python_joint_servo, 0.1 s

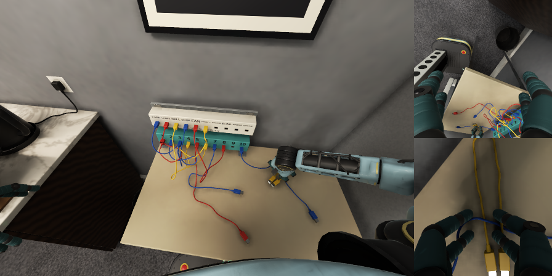R joints 49 72 -88 110 36 -69 -143, 404 -402 805, 23 -36 -90, -93 -37 -8, 28, tips 19 -22 131, 19 22 131, -19 22 131, -19 -22 131. L joints 74 114 -80 120 109 -79 -167, 303 439 1021, 5 -26 -96, 99 16 1, 112, tips 19 66 131, 19 -66 131, -19 -66 131, -19 66 131. Torso joints 751. Base. Camera 127 -12 1446, 63 -11 -77, -17 -99 0
right.servo_j([0.855, 1.256, -1.544, 1.925, 0.628, -1.202, -2.504])
right.gripper.move(0.028)
right.move_thumb(0.019, -0.022, 0.131)
right.move_index(0.019, 0.022, 0.131)
right.move_middle(-0.019, 0.022, 0.131)
right.move_ring(-0.019, -0.022, 0.131)
left.servo_j([1.291, 1.995, -1.388, 2.086, 1.897, -1.380, -2.920])
left.gripper.move(0.112)
left.move_thumb(0.019, 0.066, 0.131)
left.move_index(0.019, -0.066, 0.131)
left.move_middle(-0.019, -0.066, 0.131)
left.move_ring(-0.019, 0.066, 0.131)
torso.move(0.751)
base.move(0.000, 0.000, 0.000)

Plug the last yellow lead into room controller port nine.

right.servo_j([0.840, 1.269, -1.551, 1.968, 0.606, -1.215, -2.471])
right.gripper.move(0.027)
